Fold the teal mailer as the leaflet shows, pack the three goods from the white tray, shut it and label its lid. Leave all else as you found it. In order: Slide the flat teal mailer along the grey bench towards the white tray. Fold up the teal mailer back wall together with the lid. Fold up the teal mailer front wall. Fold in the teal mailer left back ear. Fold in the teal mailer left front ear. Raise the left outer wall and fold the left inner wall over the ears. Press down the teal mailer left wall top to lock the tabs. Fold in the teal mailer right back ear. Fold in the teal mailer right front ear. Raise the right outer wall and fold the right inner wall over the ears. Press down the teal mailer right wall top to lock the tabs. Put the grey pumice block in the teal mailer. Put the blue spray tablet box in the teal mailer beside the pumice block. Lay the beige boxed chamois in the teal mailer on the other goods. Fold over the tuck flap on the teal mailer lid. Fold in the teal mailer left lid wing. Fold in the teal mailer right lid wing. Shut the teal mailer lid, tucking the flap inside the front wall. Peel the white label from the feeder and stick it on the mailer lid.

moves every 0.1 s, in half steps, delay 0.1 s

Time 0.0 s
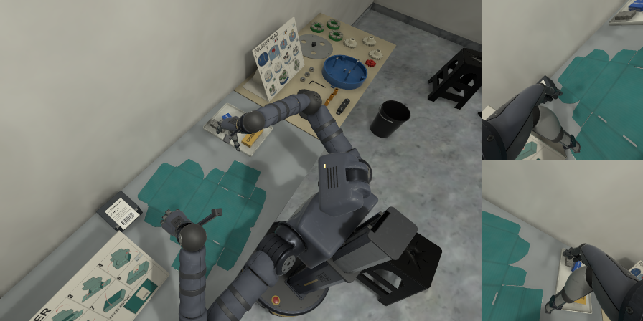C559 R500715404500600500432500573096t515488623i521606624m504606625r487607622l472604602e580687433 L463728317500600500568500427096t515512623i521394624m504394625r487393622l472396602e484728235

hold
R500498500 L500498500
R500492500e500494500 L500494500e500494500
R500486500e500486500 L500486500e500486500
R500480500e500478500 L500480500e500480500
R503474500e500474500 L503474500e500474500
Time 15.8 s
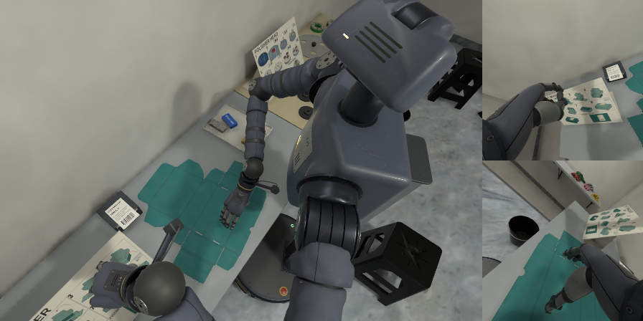C559 R512746336499600499449499414096t515488623i521606624m504606625r487607622l472604602e529675435 L448659266493600494597506478000t533422594i529390621m506459564r490462559l478462554e526640207

L480564539493512507500e485528513
L484562546493514507500
L488560550493516510500e483524515
R500500500 L493560554493518510500e485524513
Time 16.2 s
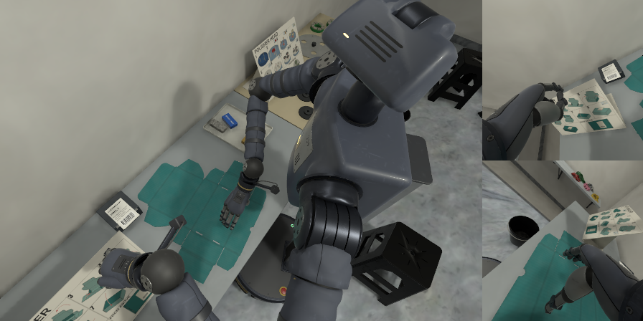C559 R512746336499600499449499414096t515488623i521606624m504606625r487607622l472604602e529675435 L443672274487599490594510468000t533422594i529390621m506459564r490462559l478462554e522646210

L497556555493520510500e483520515
L501552557495522509500e482516513
L506550558495522509500e482514513
L510546556495522509500e482512513
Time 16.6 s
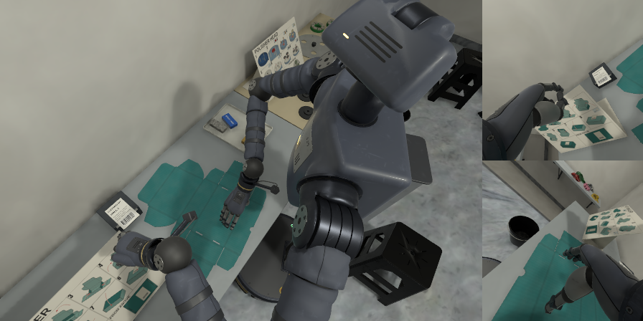C559 R512746336499600499449499414096t515488623i521606624m504606625r487607622l472604602e529675435 L443684286478597488587514454000t533422594i529390621m506459564r490462559l478462554e518650213

L513542556495522509500e482512513
L515538553495522509500e483512512
L517534549497522509500e486508512
L519530546497520506500e487508510
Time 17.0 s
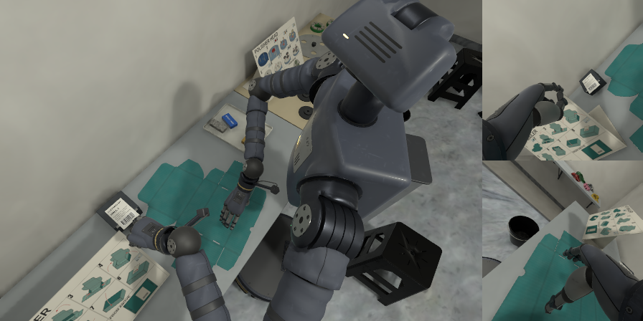C559 R512746336499600499449499414096t515488623i521606624m504606625r487607622l472604602e529675435 L445693298470595488578517439000t533422594i529390621m506459564r490462559l478462554e514653216

L518526542497518506500e486506512
L516522538497516506500e486504509
L518518531497514506500e489502506
L515514525499512504500e493502504
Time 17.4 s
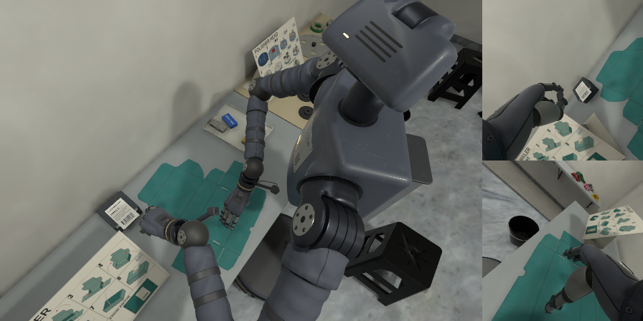C559 R512746336499600499449499414096t515488623i521606624m504606625r487607622l472604602e529675435 L449698307464593490568519429000t533422594i529390621m506459564r490462559l478462554e511655218

L510510518500510503500e494500503
L507508513499508501500e496500502
L506504506
hold
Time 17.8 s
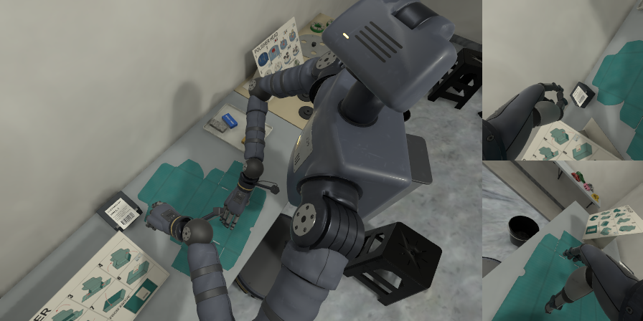C559 R512746336499600499449499414096t515488623i521606624m504606625r487607622l472604602e529675435 L451700310462592491563519425000t533422594i529390621m506459564r490462559l478462554e510655219

hold
R500502500 L497506503
R499508501 L489534523
R494516503 L481564543
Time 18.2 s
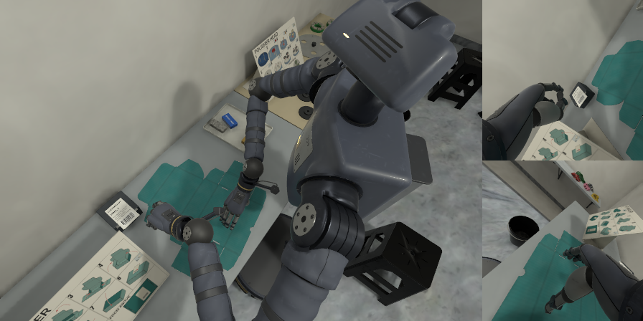C559 R512746336499600499449499414096t515488623i521606624m504606625r487607622l472604602e529675435 L450702311461592491563519425000t533422594i529390621m506459564r490462559l478462554e510656220

R493518504 L477578553
R493518504 L476582554
R493520504 L477582553
R494520503 L478580551501500501500
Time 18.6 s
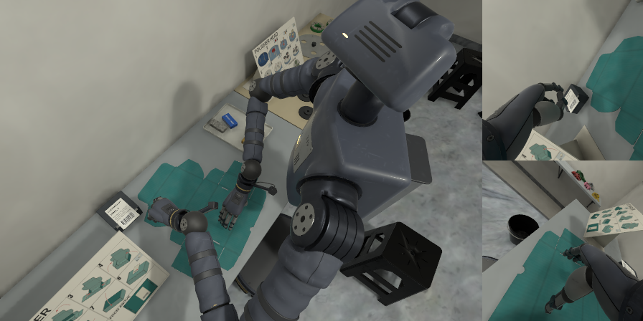C559 R510750337500600499449499414096t515488623i521606624m504606625r487607622l472604602e530676435 L446719322462592491563519425000t533422594i529390621m506459564r490462559l478462554e508669231

R494518503 L477578550e493544560
R492518503 L478580551
R492520503 L476580551
R493520504 L478582551
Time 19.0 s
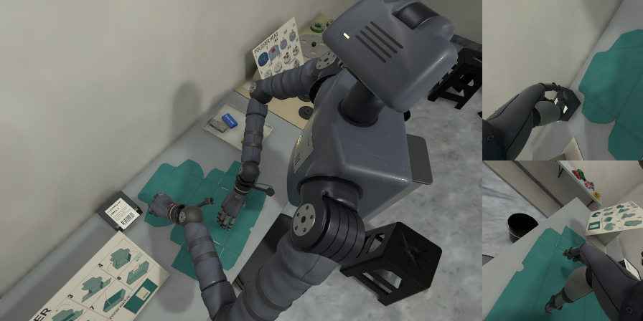C559 R509754337499600499449499414096t515488623i521606624m504606625r487607622l472604602e530677434 L441736333462592492563519425000t533422594i529390621m506459564r490462559l478462554e506680245

R496520504 L480582547
R497520503 L483586541
R496520502 L484588537
R496518502 L485584530
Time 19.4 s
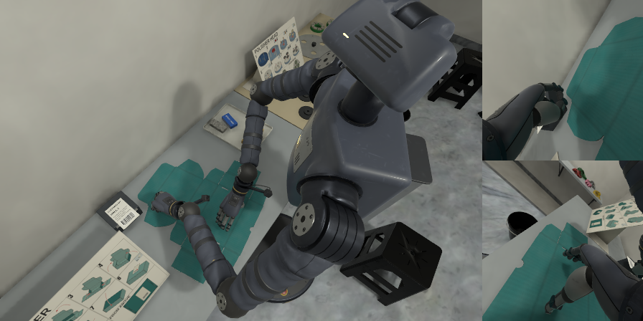C559 R508759338500600499449499414096t515488623i521606624m504606625r487607622l472604602e531678433 L436754343462592491563519425000t533422594i529390621m506459564r490462559l478462554e507688260

R497510500 L491552519
L497518506
R500500500
hold
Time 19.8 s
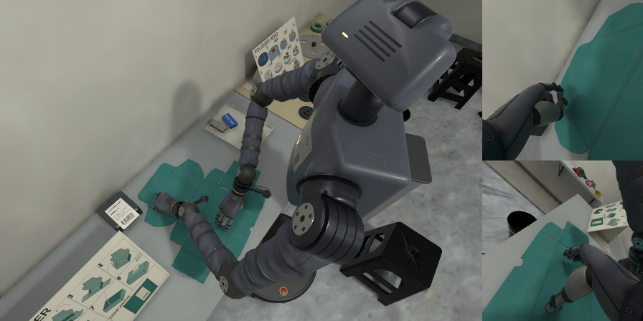C559 R507761338500600499449499414096t515488623i521606624m504606625r487607622l472604602e531679432 L435764347461592492563520425000t533422594i529390621m506459564r490462559l478462554e509691271

hold
R500500500
R500506500 L500508500
R500516500 L500524500
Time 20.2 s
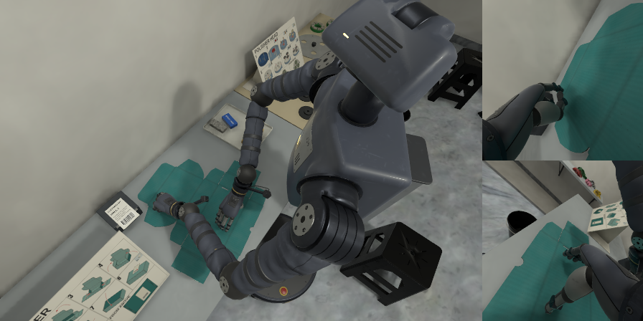C559 R507761339499600499449499414096t515488623i521606624m504606625r487607622l472604602e531679432 L435764346461592492563520425000t533422594i529390621m506459564r490462559l478462554e509691271

R500522500 L501532501
R501524501 L500530500
R501524501e501506490 L500524500
R499526501 L501520499
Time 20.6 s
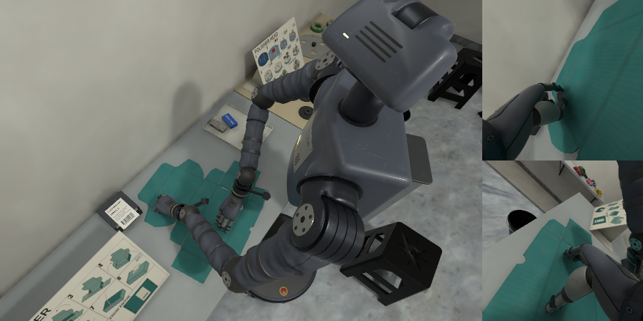C559 R507766339499600499449499414096t515488623i521606624m504606625r487607622l472604602e532680431 L435770346461592492563520425000t533422594i529390621m506459564r490462559l478462554e510692275

R500520500 L503514500
hold
R500514503 Li502503501
Rm501502501
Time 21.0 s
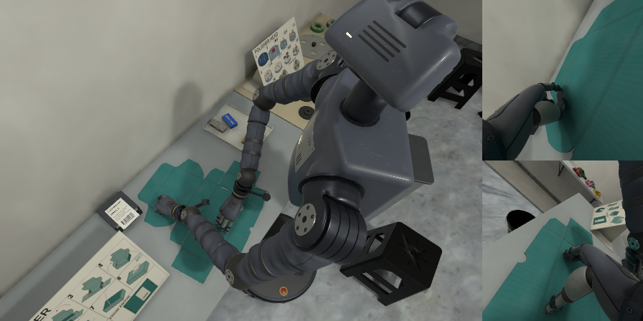C559 R507767338498600498449497414096t515487623i521606624m504605625r487607622l472604602e533681430 L435771347460592493563521425000t533422594i527388620m506459564r490462559l478462554e512693277

Li503504501
R510514501503506497500m500503501 L506508506497504497500
R524514495503514497500t501502501m500504501 L522508518497512497500i504504502e489496495
R537514496504518496500 L536508532497518497500
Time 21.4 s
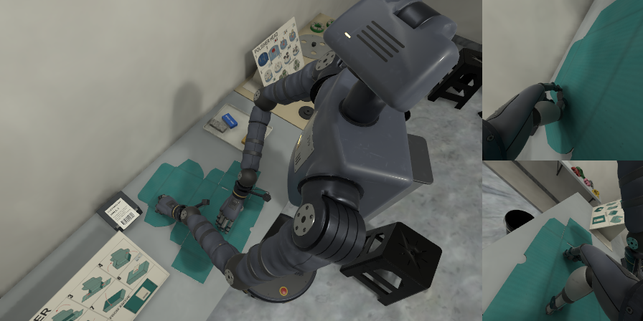C559 R508767338498600497446497416096t512487623i521606624m503605625r487607622l472604602e534682430 L436771348460592494562522424000t533422594i526388620m506459564r490462559l478462554e512693276

R547512500504520496500 L543506539497520497500i505506502
R548512513503518497500t505500501m502500501 L546506541496518499500
R546512524501512496500t506499500m503497501 L545506543496514499500
R540512536t507498500m502495501 L543508547i504507502
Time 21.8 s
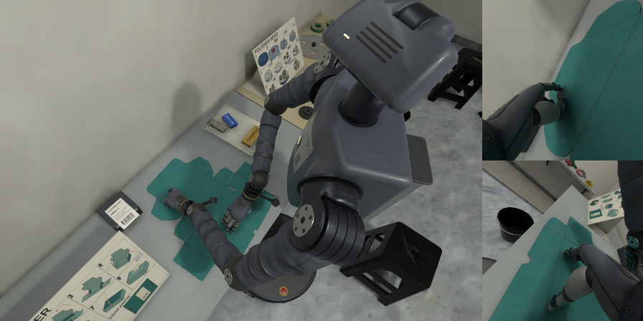C559 R516767338498600498436498423096t512490623i521606624m503612625r487607622l472604602e546688430 L444771356460591499552522417000t533422594i528388620m506459564r490462559l478462554e512693276

R536512540501502499500m502493502 L541508547497506497500
R532512542t505497500m501492502 L539510546
R528512540501502499500t503497499m500491502e523490528 L535510542i503506503
R522514532m500491501 L526510531
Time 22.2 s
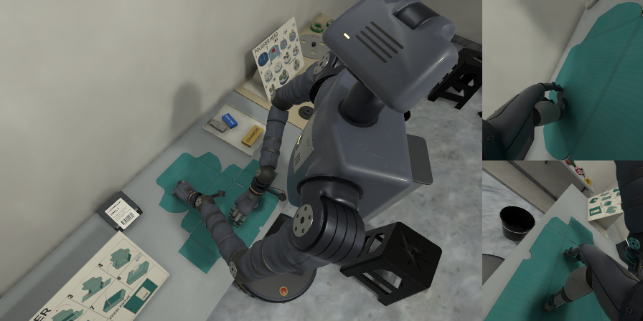C559 R522767345498600498435498424096t518490624i521606624m505611625r487607622l472604602e553687436 L452771366460592501549522416000t533422594i529389621m506459564r490462559l478462554e515695281

R513514521t500497499m499492501 L513508515i503507503
Rm499492501 Li504506502
Rt499497499m499491501 L503510500i504505501
Rm499491502
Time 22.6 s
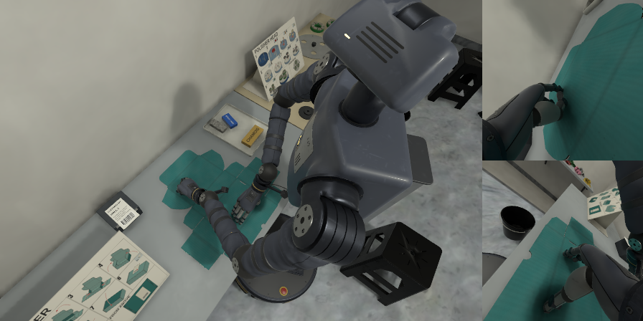C559 R524767347498600498435497424096t518488623i521606624m505609625r487607622l472604602e555686438 L454771369460592501549522416000t533422594i529390622m506459564r490462559l478462554e517696284

R506512514t499498499m499491502 L506510503
R510512518t499499500 L511510508i503506502
R515512519t498499500m499491502 L516510512
R516512521m500491502 L519510512
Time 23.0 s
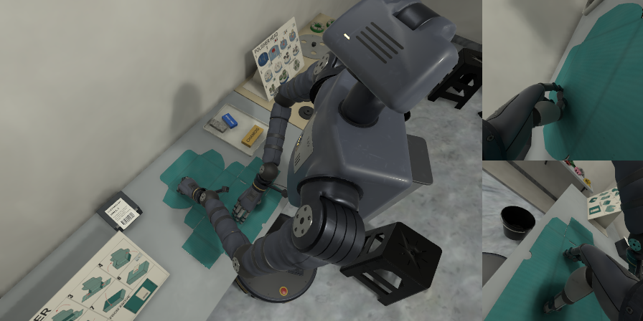C559 R525767348498600498435497424096t517487623i521606624m504608625r487607622l472604602e555685439 L455771370460592501549522416000t533422594i529389621m506459564r490462559l478462554e517696284

R515512519m500491502 L516510510i502507502
Rt498500500
Rm500491502
Rm501490502
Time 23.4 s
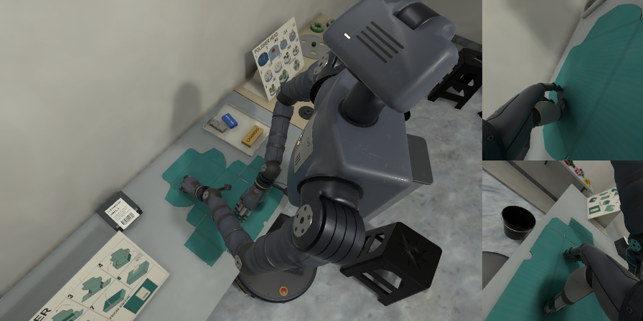C559 R527767349498600498434497425096t516487623i521606624m503607625r487607622l472604602e558685441 L457771371460592501549522416000t533422594i529390621m506459564r490462559l478462554e519697286

Li503507502
Rt498501500
hold
Rt498502500
hold
Rt498503501 Li503508502
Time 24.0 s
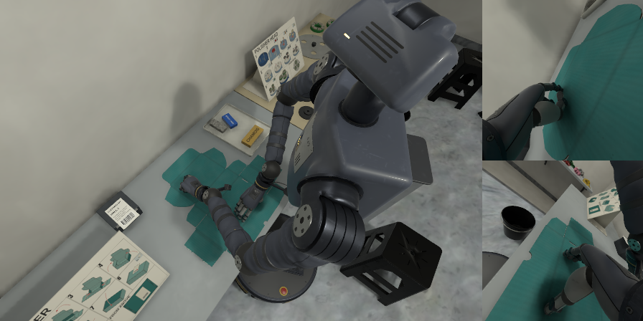C559 R527767350498600498434497425096t515486622i521606624m504606625r487607622l472604602e558685441 L457771371460592501549522416000t533422594i529390621m506459564r490462559l478462554e519697286

hold
Rt499504501
Rt499505501m501492502
R499510504507500501500 L503502497
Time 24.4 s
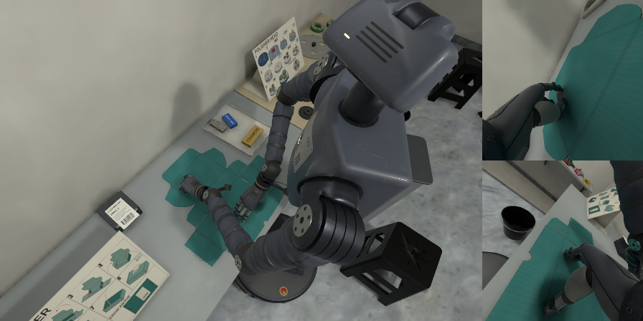C559 R527767350498600498434497425096t515486622i521606624m504606625r487607622l472604602e558685441 L457771372460592501549522416000t533422594i529390621m506459564r490462559l478462554e519697286

R491500497516498512500t499505501 L503484497i503509503e480492483
R487494493522496521500t499506501 L497472497496500496500e476490479
R490492490525498526500 L489468497497494494500i500501501e479492488
R497492492523500528500t501499500m499504499 L486474497498486490500i498494499e483494498
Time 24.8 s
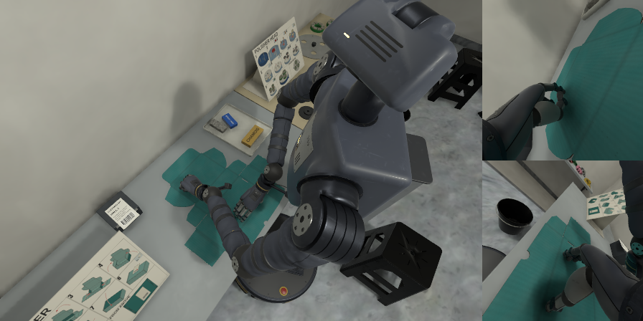C559 R525767349489599506436497424096t514491623i521606624m505599627r487607622l472604602e559687438 L457768371461592500549520415000t533422594i532398623m506459564r490462559l478462554e516696283

R503494494522500529500t501496500m499507499 L480478498501476484500i497493498e485494510
R506498497520498528500 L474484498504472482500i498495498e489494520
R506500497520498528500t500498500m500504499 L472488498504470479500e491492524
R503502497520500528500t500499500 L470492494504468479500e488492527
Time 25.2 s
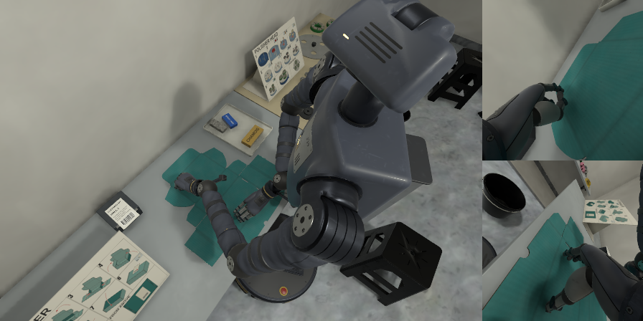C559 R525765349469592522437497423096t515489623i521606624m504604626r487607622l472604602e564691432 L453763370471596495563515424000t533422594i529391622m506459564r490462559l478462554e513694284

R504502496522500529500 L472492495504468479500i500499500e486492529
R506504494523500528500 L470492494502468480500e485492527
R506506497522498526500 L470488496502470480500
R504508498519498526500 L470490494502470480500
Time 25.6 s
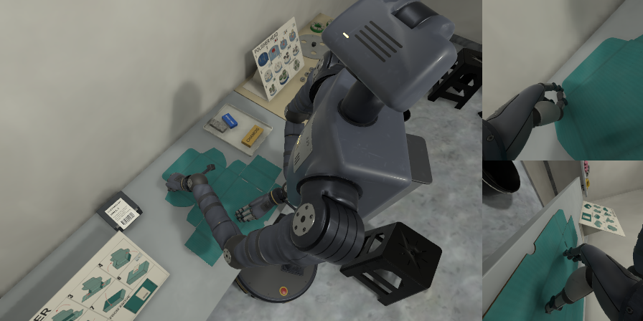C559 R525765348451579536437496422096t515488623i521606624m504606625r487607622l472604602e568695425 L448761369488599493581506442000t533422594i529390621m506459564r490462559l478462554e510693290

R503514497517498522500 L469490495502468480500
R501518499513500515500 L470492494502468480500
R501522499506500508500 L472492495504470479500
R501518499 L477494495502476483500e475482520
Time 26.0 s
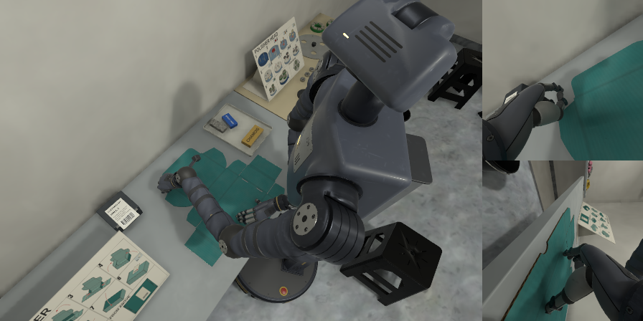C559 R525767348439565545439496421096t515488623i521606624m504606625r487607622l472604602e570698418 L442759368505600494592493462000t533422594i529390621m506459564r490462559l478462554e507690297

R500514503 L489496497501488493500e482488507
Rt505501501 L496500499
Rt507501501
Rt508502501 L499502499500500500500
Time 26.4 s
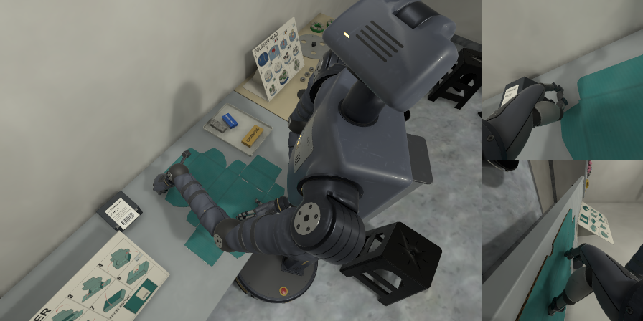C559 R525768348437564545439495421096t510487622i517606624m504606625r487607622l472604602e570698416 L439758368513599497595487472000t533422594i529390621m506459564r490462559l478462554e503687300

Rt509502501i505500500 L500500500t499501501i499500500
Rt510502501 Lt499513515i496501501m500500502
Rt511502502i506500501 Lt494541529i491502502m500499505r500500502l500500501
Rt512503502 Lt490568530i490504502m500500506r500499505l501500503
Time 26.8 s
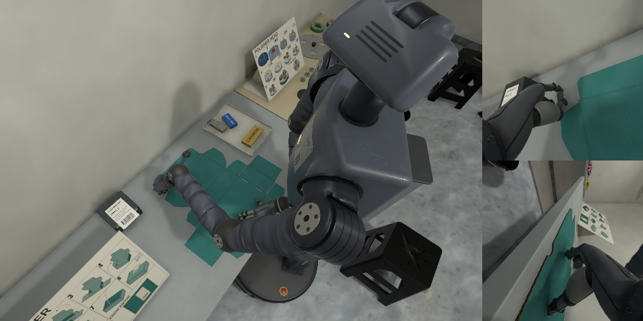C559 R525768348437564545439495421096t510487622i518606624m504606625r487607622l472604602e570698416 L439758368513599497595487472000t533424597i528390622m506459564r490462559l478462554e503687299

Rt512503502i507500501 Lt486574516i490504502m500498508
Rt513503501 Lt487552503m500497506
Ri508500500 Lt491530495l500500501
Rt514503502 Lr500499501
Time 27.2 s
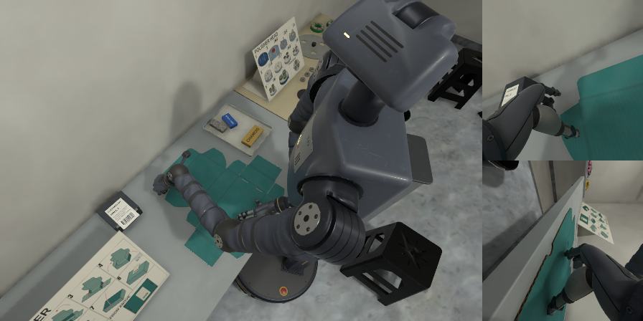C559 R525768348437563545439495421096t512487622i519606624m504606625r487607622l472604602e570698416 L439758368513599497595487472059t520500626i516394624m506458573r490461563l479462557e503687299

Ri508499501 Lr500499501l501499501
Rt514504502 Lr500499501l501499501
Rt515504502i508498501 Lr500499501
Ri508498501 Lr500499501l500499501
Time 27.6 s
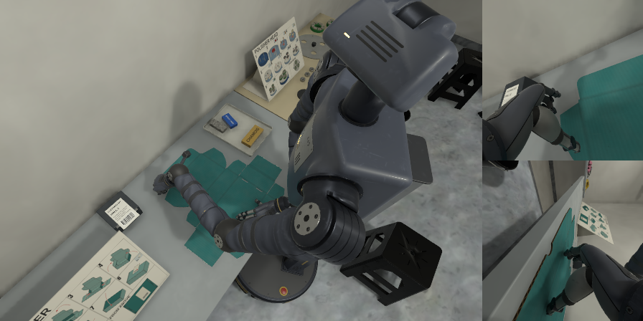C559 R525768348437563545439495421096t512487622i520606624m504606625r487607622l472604602e570698416 L439758368513599497595487472071t515512623i515396624m506456574r490460564l479462558e503687299

Rt515505501i509498500 Lr500500501
Rt516505501
hold
hold
